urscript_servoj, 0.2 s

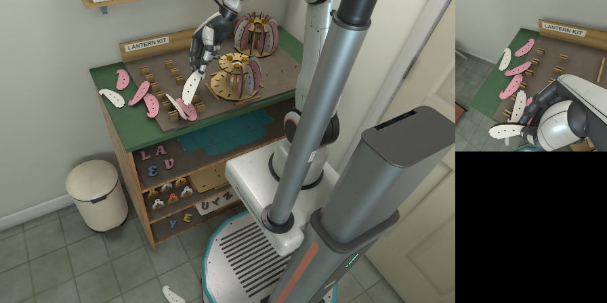R joints 6 10 110 11 75 -35, 507 110 1051, -55 46 -70, 83 18 -53, 0, tips 22 56 176, 35 76 178, 9 77 178, -14 61 80, -31 59 73. Torso joints 533. Base. Camera -336 526 1699, 55 -37 -75, -49 -87 7
servoj([0.1053, 0.1732, 1.9137, 0.1943, 1.3083, -0.6043])
rq_move(255)
set_thumb([0.022, 0.056, 0.176])
set_index([0.035, 0.076, 0.178])
set_middle([0.009, 0.077, 0.178])
set_ring([-0.014, 0.061, 0.080])
set_little([-0.031, 0.059, 0.073])
set_torso([0.533])
set_base([0.000, 0.000, 0.0000])

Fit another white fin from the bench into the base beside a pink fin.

servoj([0.1665, 0.0622, 2.0264, 0.3086, 1.1868, -0.9409])
set_thumb([0.028, 0.092, 0.160])
set_index([0.030, 0.058, 0.170])
set_middle([0.008, 0.060, 0.169])
set_ring([-0.014, 0.061, 0.079])
set_little([-0.030, 0.059, 0.073])
